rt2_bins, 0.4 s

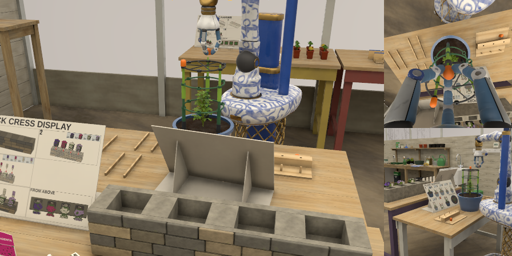R 397 -18 447, -1 0 -100, 34 94 0, 15, tips 0 -15 146, 15 8 147, -12 7 145. Base. Camera 1744 838 769, -76 -53 -39, -57 82 0

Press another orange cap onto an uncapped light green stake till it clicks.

0 127 127 122 128 128 128 254 128 128 128 128 128 128 128 128 128 128 128 128
